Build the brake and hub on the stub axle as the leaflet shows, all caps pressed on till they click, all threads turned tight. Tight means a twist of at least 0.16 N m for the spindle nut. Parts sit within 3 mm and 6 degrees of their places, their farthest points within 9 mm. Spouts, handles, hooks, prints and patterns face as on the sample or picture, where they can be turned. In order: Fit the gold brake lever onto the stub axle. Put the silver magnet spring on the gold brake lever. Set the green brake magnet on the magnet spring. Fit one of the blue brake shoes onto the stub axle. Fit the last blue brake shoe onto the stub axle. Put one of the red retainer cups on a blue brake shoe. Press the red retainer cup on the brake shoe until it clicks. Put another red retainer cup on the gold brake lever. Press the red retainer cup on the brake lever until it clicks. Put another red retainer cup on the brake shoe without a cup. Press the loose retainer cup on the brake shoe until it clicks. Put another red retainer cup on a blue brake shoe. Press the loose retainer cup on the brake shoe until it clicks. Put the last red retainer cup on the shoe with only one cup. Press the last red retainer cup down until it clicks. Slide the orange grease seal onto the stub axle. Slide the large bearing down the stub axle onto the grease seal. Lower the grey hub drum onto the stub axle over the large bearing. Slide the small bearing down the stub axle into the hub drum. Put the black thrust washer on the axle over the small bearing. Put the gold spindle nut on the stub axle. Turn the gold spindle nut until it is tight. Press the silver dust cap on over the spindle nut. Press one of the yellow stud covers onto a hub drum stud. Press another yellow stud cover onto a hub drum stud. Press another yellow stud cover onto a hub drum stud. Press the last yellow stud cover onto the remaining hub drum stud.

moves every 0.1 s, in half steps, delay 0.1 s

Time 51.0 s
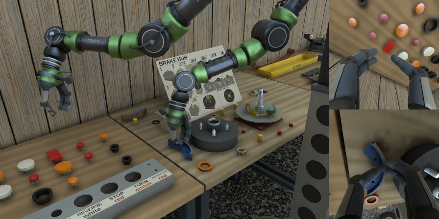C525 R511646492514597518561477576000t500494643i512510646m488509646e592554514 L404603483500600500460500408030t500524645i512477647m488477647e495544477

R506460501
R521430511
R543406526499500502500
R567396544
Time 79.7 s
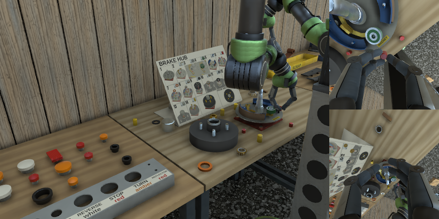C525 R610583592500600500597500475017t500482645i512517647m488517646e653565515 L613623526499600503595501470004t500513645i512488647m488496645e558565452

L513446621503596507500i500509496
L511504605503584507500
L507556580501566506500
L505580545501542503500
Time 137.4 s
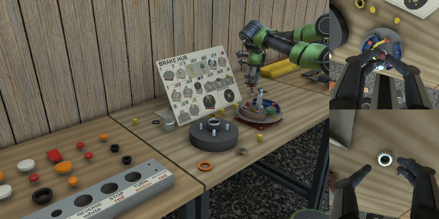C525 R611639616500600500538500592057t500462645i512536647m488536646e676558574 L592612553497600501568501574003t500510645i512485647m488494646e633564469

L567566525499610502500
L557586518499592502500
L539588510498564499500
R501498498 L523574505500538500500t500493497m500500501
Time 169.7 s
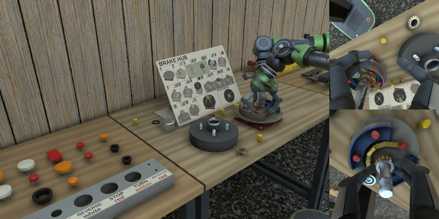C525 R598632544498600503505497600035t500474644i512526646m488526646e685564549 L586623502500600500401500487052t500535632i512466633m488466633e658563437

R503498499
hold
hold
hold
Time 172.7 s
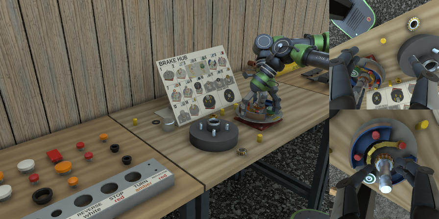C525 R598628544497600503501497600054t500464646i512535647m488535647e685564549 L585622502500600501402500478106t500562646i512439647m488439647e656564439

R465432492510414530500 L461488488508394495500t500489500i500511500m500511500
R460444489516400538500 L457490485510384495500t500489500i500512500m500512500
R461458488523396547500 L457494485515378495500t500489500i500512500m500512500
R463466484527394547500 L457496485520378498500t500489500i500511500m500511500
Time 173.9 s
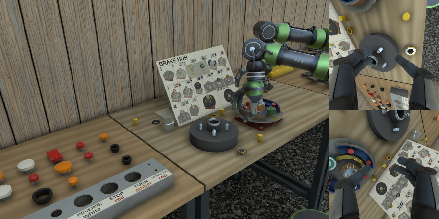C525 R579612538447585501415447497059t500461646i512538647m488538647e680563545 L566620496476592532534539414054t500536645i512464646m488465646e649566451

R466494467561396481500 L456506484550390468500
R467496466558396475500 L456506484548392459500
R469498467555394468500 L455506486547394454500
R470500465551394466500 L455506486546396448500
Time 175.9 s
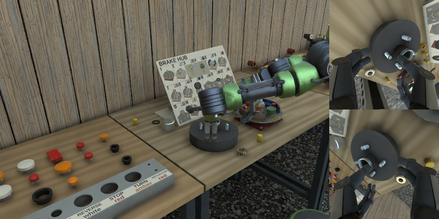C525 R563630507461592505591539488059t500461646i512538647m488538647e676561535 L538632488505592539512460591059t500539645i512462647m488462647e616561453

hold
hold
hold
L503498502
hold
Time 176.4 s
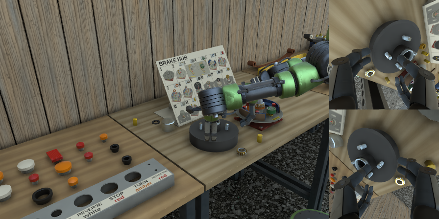C525 R563632507461592505591539488059t500461646i512538647m488538647e676561535 L538632488505592539512461591059t500539645i512462647m488462647e616561453

L504498505
L504498505
hold
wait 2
R502508504 L502508501
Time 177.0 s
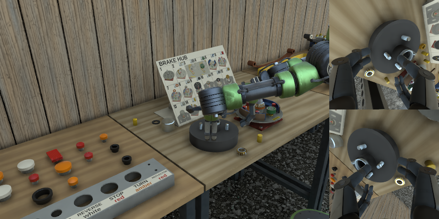C525 R563632507461592505591539488059t500461646i512538647m488538647e676561535 L538632488505592539512461591059t500539645i512462647m488462647e616561453

R502520504 L502518501
R502536504 L502534501
R502546501 L504546500
R501544494 L510544499
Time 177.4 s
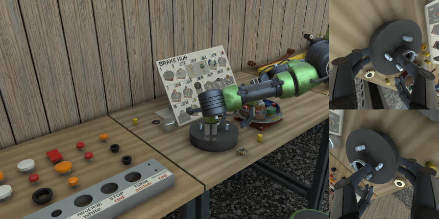C525 R563634507461592505591539488059t500461646i512538647m488538647e676561535 L538634488505592539512461591059t500539645i512462647m488462647e615561453

R498532487 L516534501
R497518482 L522518499
R497508482 L523506500
R499502486
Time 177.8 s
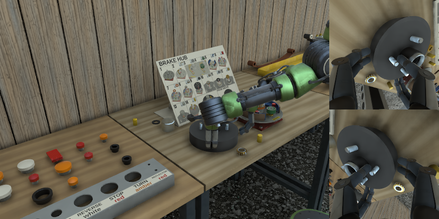C525 R562640506461592505591539488059t500461646i512538647m488538647e672559533 L539640488505592539512460591059t500539645i512462647m488462647e614561453

L512498500
Rt500499500 L506498501498500499500
Lt500501501
hold
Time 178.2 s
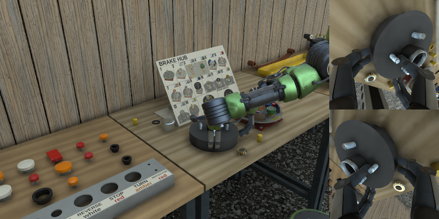C525 R562641504461592505591539488059t500461646i512538647m488538647e671559532 L541640488505592539512461591059t500538645i512462647m488462647e616561453

hold
Ri500496500m500496500 Lt500501500i500504500m500504500
Rt500500499i500495500m500495500 Lt500501500i500505500m500505500
Rt500500499i500495500m500495500 Lt500500499i500505500m500505500
Rt500501500i500495500m500495500 Lt500501500i500505500m500505500
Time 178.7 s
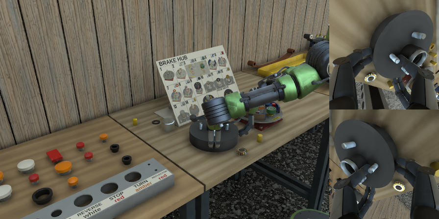C525 R562641504461592505591539488056t500461645i512535647m488534647e671559532 L541640488505592539512461591055t500538646i512465647m488466647e616561453

Rt500500501i500495500m500495500 Lt500501500i500505500m500505500
Ri500495500m500499500 Lt500499500i500501500m500501500
Rt500516497i500488497m500489497 Lt500482496i500512497m500512497
Rt500533490i500477493m500477493 Lt500466489i500524493m500524493
Rt500544481i500467488m500467488 Lt500457482i500534488m500533488
Rt500542482i500467488 L503498499t500459482m500533488
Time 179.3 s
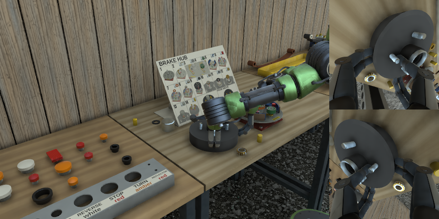C525 R562641504462592505591539488049t500464645i512530646m488530646e670558532 L541641488505592538512462592049t500534644i512469646m488469646e616562453

R504496500502500501500t500542482i500465487m500466488 Lt500459482i500535488m500535488
Li500535487
hold
hold
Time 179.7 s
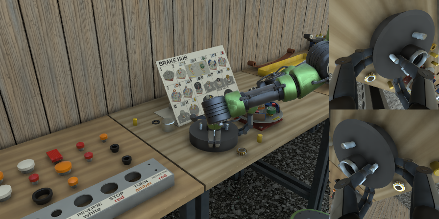C525 R562641504463593505592537488048t500465644i512530646m488530646e670558532 L541641489505593537512463592048t500534644i512469646m488469646e616562453

L503498499504500500500
L503496499
R503490502503500507500 L503492499506500501500
R503484502 L503486499508500502500
R502478504505500508500 L500478500510500504500
R502472504506500509500 L500472500
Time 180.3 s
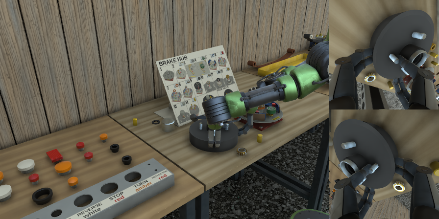C525 R562641504463593506592537488048t500466644i512531647m488530646e670559532 L541640489504593538512462592048t500534644i512469646m488469646e617562453

R502464504 L500466500
R503458502 L500460500
R504456500 L500458500
R506450501 L501450498
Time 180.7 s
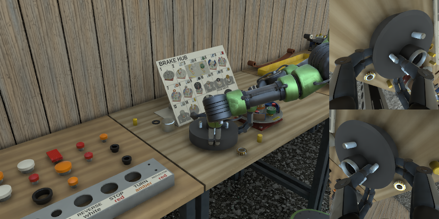C525 R562638504463593507592538489048t500466645i512531647m488531646e671559532 L541638489504592538512462592048t500534644i512469646m488469646e619562453

R504456500 L499456497508502502500
hold
hold
hold
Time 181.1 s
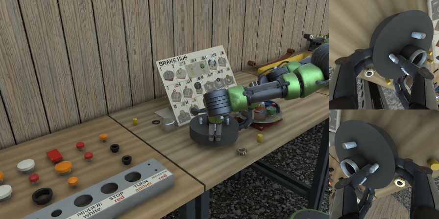C525 R562635504463593507592538488048t500466644i512531647m488531646e673560533 L541634489504592538512462592048t500534644i512469646m488469646e620563453

R503482502
hold
R505478503 L500480500
R509464505 L503466502
R515446509 L510448506
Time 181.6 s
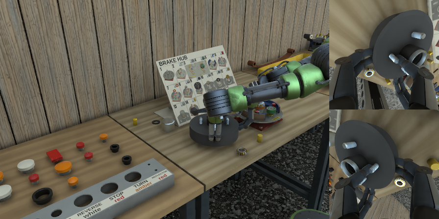C525 R562635504463593507592538488048t500466644i512531647m488531646e673560533 L541634489504592538512462592048t500534644i512469646m488469646e621563453

R530424521 L526424516
R548410532 L542408528
R564402542 L559402538
R576402549 L571404546
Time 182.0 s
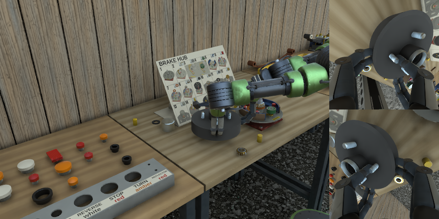C525 R566626507463593507592538488048t500466645i512531647m488531646e682563538 L545626491504593538512462592048t500534644i512469646m488469646e629565454

R581406555 L576408549
R583412556 L579412551
R585416557 L580416554509500501500
R587420558 L581420555
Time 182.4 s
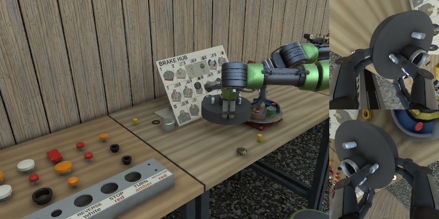C525 R577614515463593507592538488048t500466644i512531647m488531646e696565544 L557614499503593538512462592048t500534644i512469646m488469646e641566454

R588422559 L583424556
R592424561 L586426555
R593428562502498508500 L589428557
R595432563 L591432558
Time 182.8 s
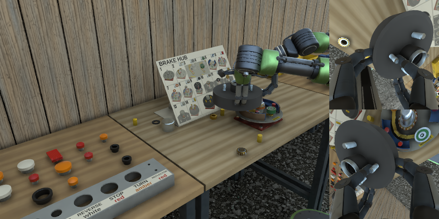C525 R588606523463593507592538488048t500466645i512531647m488531646e706566548 L568606507503593538512462592048t500534644i512469646m488469646e649566453

R597436564 L590438560
R597442564 L592442561
R598452565 L593452562
R597464564505500508500 L593464559
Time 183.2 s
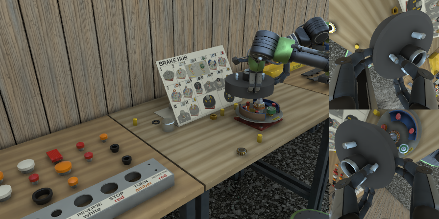C525 R604598533463593506592537489048t500466645i512531647m488531646e725563554 L583598518503593538512462592048t500534644i512469646m488469646e660564447

R582484553 L576486549
R560500539 L556502535
R536504522 L531506519
hold
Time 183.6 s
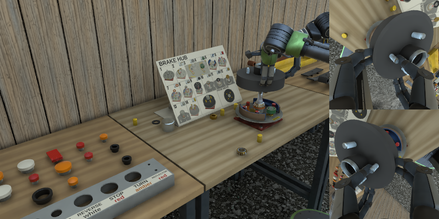C525 R616598541463593507592537489048t500466645i512531647m488531646e737559555 L595598526503593538512462592048t500534644i512469646m488469646e664563441

R507490504
hold
hold
hold
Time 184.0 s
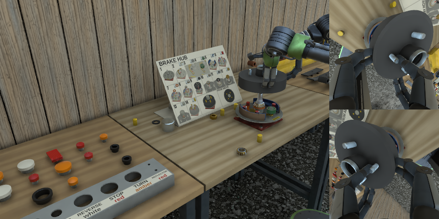C525 R616599542463593507592537489048t500466645i512531647m488531646e738559555 L596599526504592538512462592048t500534644i512469646m488469646e664563441

R505492503 L501492498
R505504503 L500502500
R505520503 L500520500508500502500
R505534503501500510500 L498532499
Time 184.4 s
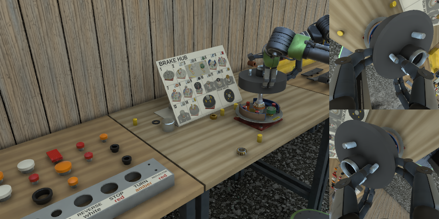C525 R617600542463593507592537489048t500466644i512531647m488531646e738559555 L596600526503592538512462592048t500534644i512469646m488469646e664563441

R503544502 L498544499
R503552502 L498552499
R503556502 L498556499
R503558502504498509500 L499558497
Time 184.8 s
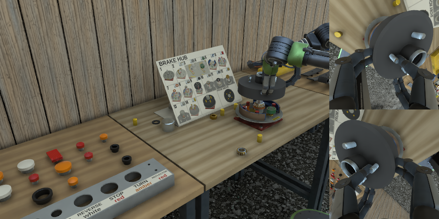C525 R617608542463593507592538489048t500466645i512531647m488531646e738559555 L596608527503593538512462592048t500534644i512469646m488469646e664562440

R503558502 L499558497
R503558502 L499558497
R503552502 L498552499
R503542502 L497544498
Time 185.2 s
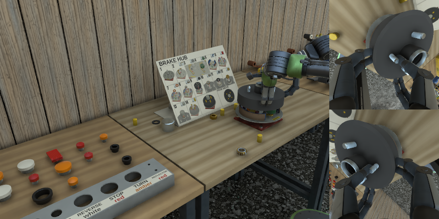C525 R617621542462592507592538489048t500466645i512531647m488531646e737559555 L596621526503592538512462592048t500534644i512469646m488469646e663563441

R503532502 L497534498
R503526502500500507500 L497526498
R504518500 L498518496506502501500
R504510500499500506500 L498510496503502499500
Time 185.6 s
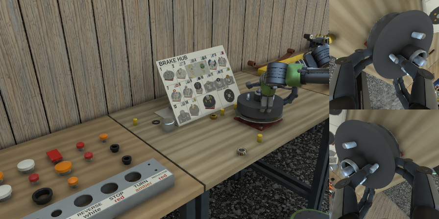C525 R617628542462592507592538489048t500466645i512531647m488531646e735560555 L596628526503592538512462592048t500534644i512469646m488469646e662563441

R504500500500500504500 L499502497
R504494500500500504500
L499496497506500499500
R503494502
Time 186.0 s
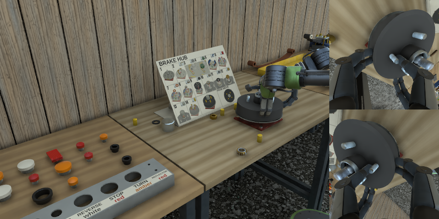C525 R617630542463593506592538489047t500466644i512530647m488530646e735560554 L596630526504593537512463592047t500534644i512469646m488469646e661563442

hold
hold
R502502501t500532489i500473492m500474492 L500504500t500468488i500526492m500526492
Rt500512497i500491498m500491498 Lt500488497i500509498m500509498
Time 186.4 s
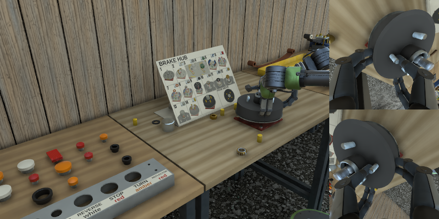C525 R617630542462592506592538489047t500466644i512531647m488530646e735560554 L596630526504592538512462592048t500534644i512469646m488469646e661563442

Rt500499500i500501500m500501500 Lt500501500i500499500m500499500
Rt500498500i500502500m500502500 Lt500502500i500498500m500498500
Rt500498500i500503500m500503500 L500502500t500502500i500497500m500497500
Rt500498500i500504500m500504500 Lt500502500i500497500m500497500
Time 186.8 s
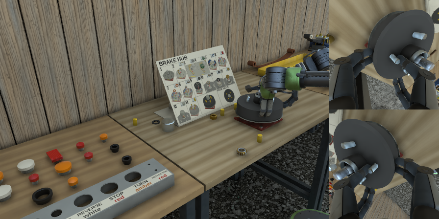C525 R617631542461592506591539489053t500462645i512533647m488532646e735560554 L596630526504592539512461591054t500537644i512467646m488467646e661563442

Rt500498500
Lt500502500
Rt500498500
Rt500498500
Lt500502500
Rt500497500
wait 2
Lt500503500
hold
Rt500497500 L498498499
hold
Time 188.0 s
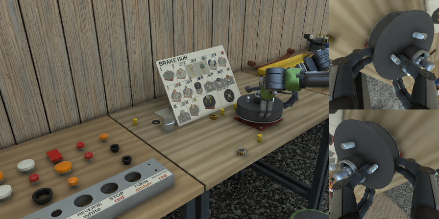C525 R617631542461592506591540489058t500461644i512536647m488536646e735560554 L596631526504592539512460591057t500538644i512464646m488464646e661563443

hold
Rt500496500
Lt500503501
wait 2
R500490500 L500490500
R500478500 L500478500
R500462500 L500462500
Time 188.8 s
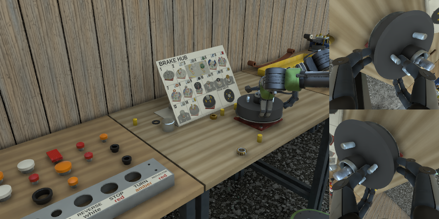C525 R617630542461592506591540489058t500460644i512536647m488536646e735560554 L596630526504592539512460591057t500539645i512464646m488464646e661563443

R500450500t500496501 L502452501
R500450500 L503450499
R502458501 L503458499t500501499i500499500m500499500
R502474501t500501500i500502500m500502500 L501472498t500498500i500498500m500498500
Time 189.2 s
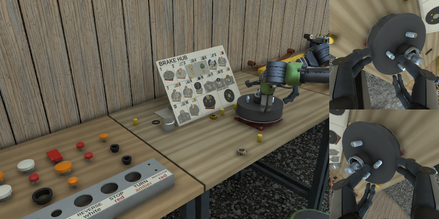C525 R617623542460592506591540489061t500457645i512536647m488536646e737559555 L596623526504592539512460591060t500541645i512464646m488464646e663563442

R503484499t500504500
hold
Li500499501
hold
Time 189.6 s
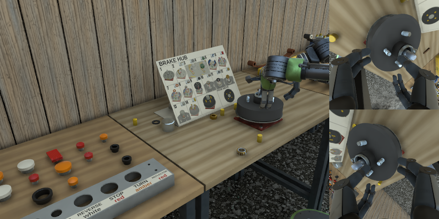C525 R617621542461592506591540489060t500460645i512537646m488537646e738559555 L596621526504592539512460591059t500539645i512463646m488463646e663563442

hold
L502490501
L502478501t500500501
L502470501
L502468501
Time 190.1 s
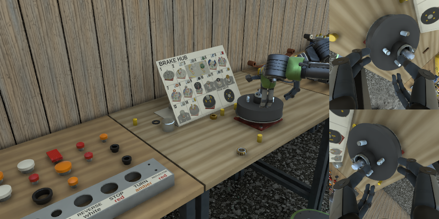C525 R617621542461592506591540489059t500461645i512538646m488537646e738559555 L596618526504592539512460591060t500539646i512462647m488463646e663563441

L501476503
hold
hold
hold
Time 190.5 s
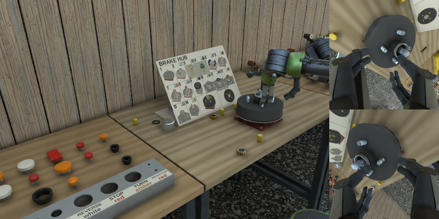C525 R617621542461592506591540489059t500461645i512538646m488537646e738559555 L596616527504592539512460591060t500539646i512462647m488463646e663563441

L501498498
hold
Lm500499501
Lt500505501i500495501m500494502
Lt500517503i500483503m500483503
Lt500526501i500475501m500476501
R500500500 Lt500526499i500471498m500474499
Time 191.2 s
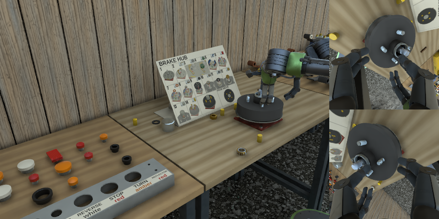C525 R617621542461592506591540489059t500461645i512538646m488537646e738559555 L596615527504592539512460591073t500546647i512456649m488455649e663563441

Lt500520497i500479497m500479497
hold
Li500496499
hold
